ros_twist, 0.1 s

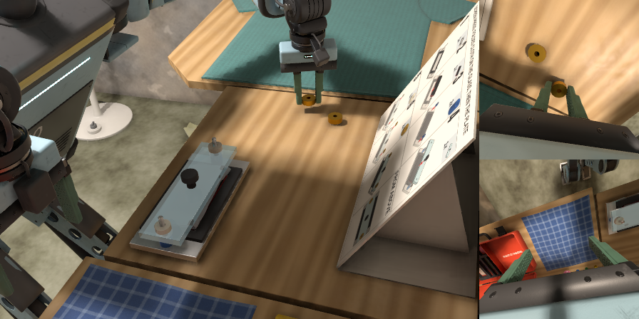R 359 -261 192, 0 0 -100, 0 100 0, 110. L 456 395 33, 0 0 -100, -92 -40 0, 29. Camera 799 -549 635, -39 70 -60, 90 42 -9

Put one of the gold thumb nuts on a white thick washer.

right_twist: {linear: {x: 0.000, y: 0.000, z: 0.000}, angular: {x: 0.00, y: 0.00, z: 0.00}}
right_gripper: {position: 0.110}
left_twist: {linear: {x: -0.016, y: -0.039, z: 0.130}, angular: {x: -0.04, y: 0.04, z: 0.68}}
left_gripper: {position: 0.025}
